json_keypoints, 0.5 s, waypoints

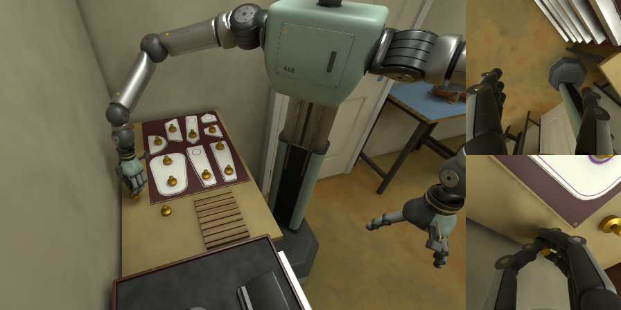R 510 -484 902, 20 10 -97, -8 99 9, 3, tips 0 -9 144, 23 0 143, 0 11 147, -23 6 146. L 380 381 1116, -1 0 -100, 0 -100 0, 126, tips 0 76 145, 23 -74 147, 0 -74 147, -23 -74 147. Base. Camera 866 166 1676, -64 -37 -67, -51 86 2
{"right": {"points": [485.9, -496.6, 1019.3, 510.8, -496.0, 901.4, 508.9, -473.0, 903.4], "thumb": [0.0, -9.4, 143.6], "index": [23.0, 0.3, 143.3], "middle": [0.0, 11.4, 146.6], "ring": [-23.0, 6.4, 145.7]}, "left": {"points": [381.0, 380.8, 1235.6, 379.9, 307.7, 1115.6, 379.9, 453.8, 1115.6], "thumb": [0.0, 75.7, 144.9], "index": [23.0, -74.1, 146.5], "middle": [0.0, -74.1, 146.5], "ring": [-23.0, -74.1, 146.5]}, "base": [0.0, 0.0, 0.000]}

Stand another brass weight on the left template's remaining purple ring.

{"right": {"points": [377.0, -492.5, 1055.7, 398.2, -482.9, 937.6, 390.1, -464.7, 939.3], "thumb": [0.0, 4.2, 136.6], "index": [23.0, -2.3, 142.2], "middle": [0.0, -1.1, 141.6], "ring": [-23.0, -3.3, 141.7]}, "left": {"points": [380.0, 381.0, 1235.9, 378.9, 307.9, 1116.0, 378.8, 454.0, 1115.8]}}
